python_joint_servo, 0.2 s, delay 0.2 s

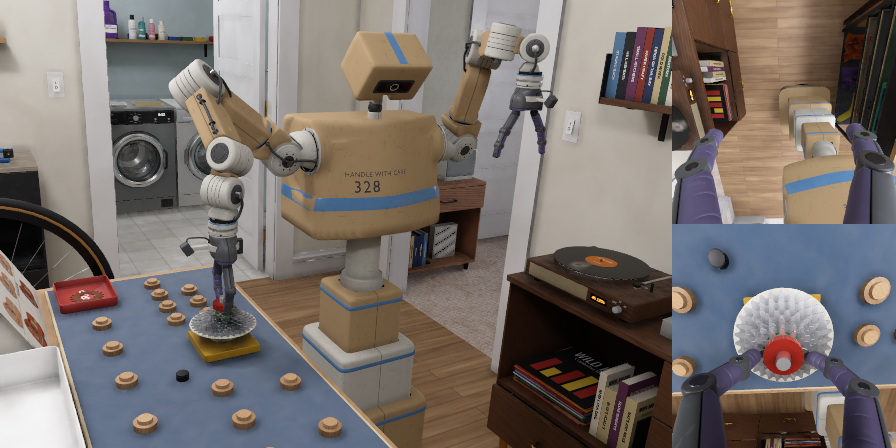R joints -12 130 -16 116 -45 22 -50, 268 -520 977, 0 0 -100, -100 10 0, 48, tips 0 -33 146, 0 32 147. L joints 162 -3 -146 73 -81 82 -138, 361 193 1274, 0 0 -100, 0 -100 0, 126, tips 0 75 146, 0 -74 147. Torso joints 516. Base. Camera 1430 -945 1540, -82 49 -30, 50 87 5
right.servo_j([-0.210, 2.266, -0.286, 2.026, -0.785, 0.381, -0.878])
right.gripper.move(0.048)
right.move_thumb(0.000, -0.033, 0.146)
right.move_index(0.000, 0.032, 0.147)
left.servo_j([2.823, -0.052, -2.547, 1.281, -1.417, 1.424, -2.406])
left.gripper.move(0.126)
left.move_thumb(0.000, 0.075, 0.146)
left.move_index(0.000, -0.074, 0.147)
torso.move(0.516)
base.move(0.000, 0.000, 0.000)

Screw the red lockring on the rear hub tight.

right.servo_j([-0.229, 2.329, -0.348, 2.037, -0.673, 0.389, -1.710])
right.gripper.move(0.049)
right.move_index(0.000, 0.033, 0.147)
